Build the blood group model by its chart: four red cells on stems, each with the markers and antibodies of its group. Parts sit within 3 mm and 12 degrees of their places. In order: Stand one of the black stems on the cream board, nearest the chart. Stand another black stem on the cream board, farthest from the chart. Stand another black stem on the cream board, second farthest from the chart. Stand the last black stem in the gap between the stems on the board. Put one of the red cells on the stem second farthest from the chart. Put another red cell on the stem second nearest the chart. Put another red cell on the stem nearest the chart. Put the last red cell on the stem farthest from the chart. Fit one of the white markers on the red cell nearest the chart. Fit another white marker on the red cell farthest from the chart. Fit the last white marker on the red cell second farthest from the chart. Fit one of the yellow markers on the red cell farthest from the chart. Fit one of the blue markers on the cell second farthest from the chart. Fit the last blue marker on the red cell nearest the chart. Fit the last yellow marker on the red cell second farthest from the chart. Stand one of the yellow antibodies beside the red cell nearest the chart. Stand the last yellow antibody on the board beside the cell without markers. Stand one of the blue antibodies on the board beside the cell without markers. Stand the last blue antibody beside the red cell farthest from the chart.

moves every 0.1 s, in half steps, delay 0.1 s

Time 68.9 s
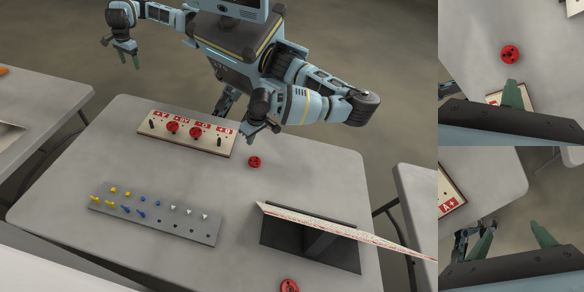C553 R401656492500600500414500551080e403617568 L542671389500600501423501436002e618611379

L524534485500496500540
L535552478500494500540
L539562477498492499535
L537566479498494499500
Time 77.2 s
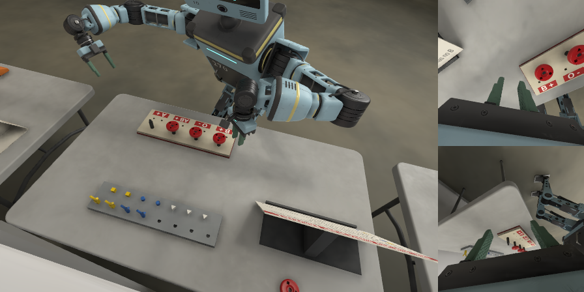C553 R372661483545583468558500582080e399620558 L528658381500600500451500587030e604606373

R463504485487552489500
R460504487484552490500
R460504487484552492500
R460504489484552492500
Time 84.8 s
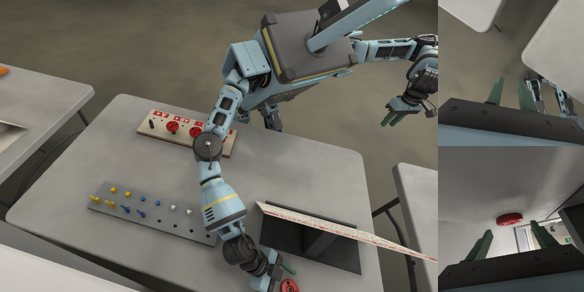C553 R568692265576553463544500590080e500642355 L689658410500600500400500493030e728606475

R512520496
R505510497
R503504499
hold
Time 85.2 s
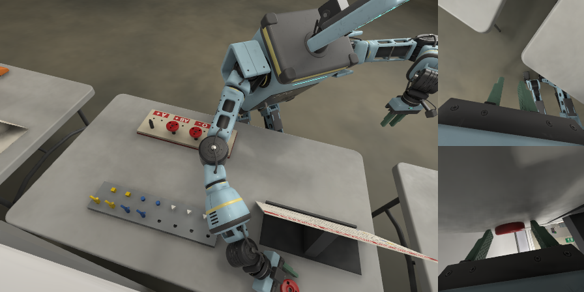C553 R570696264576553463544500590080e505645355 L689658410500600500400500493030e728606475

hold
R503502499
R503498499500500500460
R503498499500500500460
R502498501500500500460
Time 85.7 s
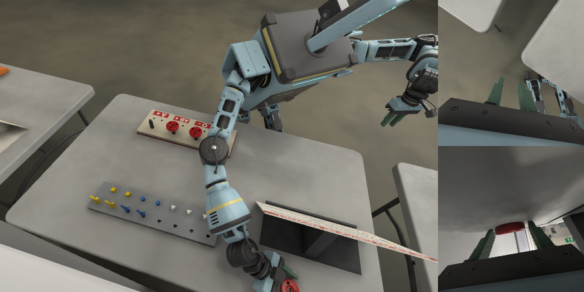C553 R571696264576553463544500590063e505645355 L689658410500600500400500493030e728606475

R500500500500500500460
R498498499500500500490
R500492500500500500490
R497482501500500500490
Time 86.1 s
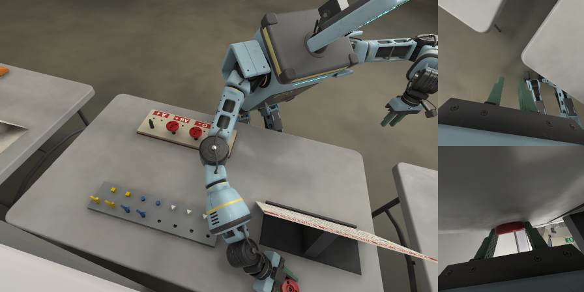C553 R571696264576553463544500590056e505645354 L689658410500600500400500493030e728606475

R482464509e465470505
R466448520
R442438533
R426436545500500500500
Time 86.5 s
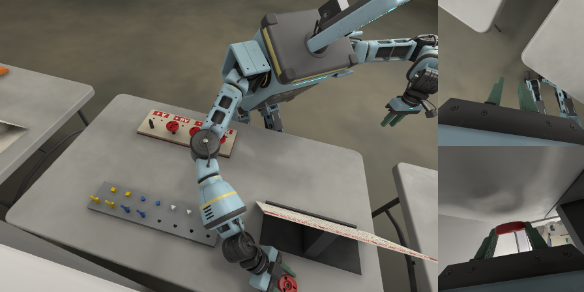C553 R566687267576553463544500590056e497639356 L689658410500600500400500493030e728606475

R417440552
R416442554
R413448557
R413456559
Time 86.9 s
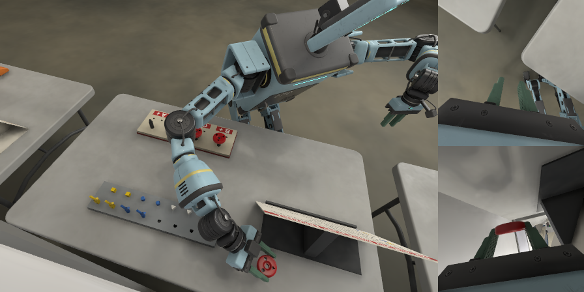C553 R547674278576553462545500590056e477631367 L689658410500600500400500493030e728606475

R421466558
R435474550
R454484535
R472490522
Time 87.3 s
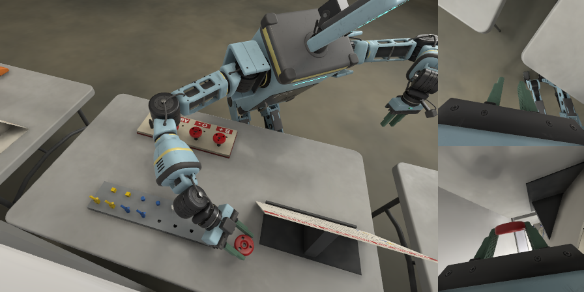C553 R531668289576553462544500590056e464625381 L689658410500600500400500493030e728606475

R489494509
hold
R500500500
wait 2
B500500496
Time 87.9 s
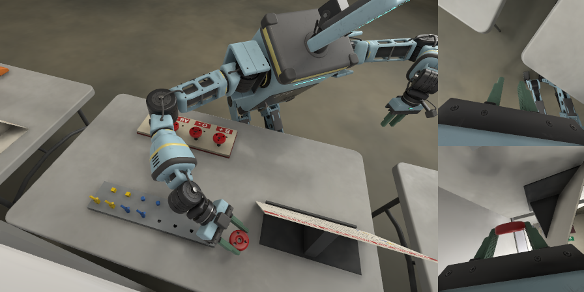C553 R529666291576553463544500590056e462624384 L689658410500600500400500493030e728606475

B500500488
B500501480
B501502472
B501502464
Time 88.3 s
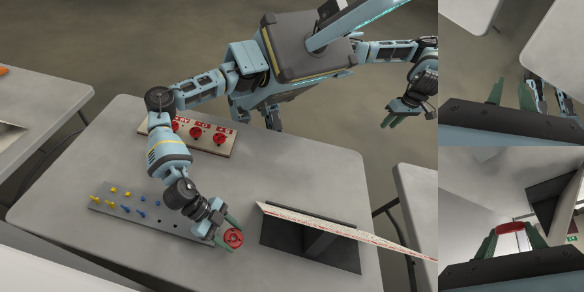C553 R523667293575553460547500588056e459624388 L687658406500600500400500496030e728606470

B501502456
B501502450
B501502443
B502503438
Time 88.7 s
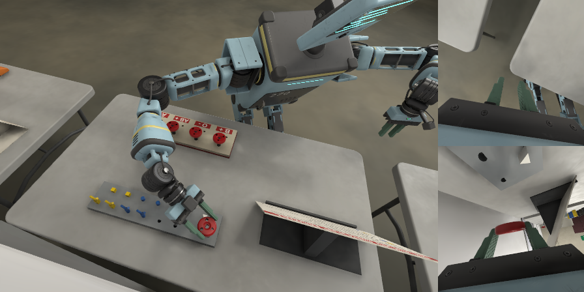C553 R502667302569553451558500581056e450624404 L679658393500600500400500509030e728606451

B502503433
R500500500 B502503428
B502503423
B502504421
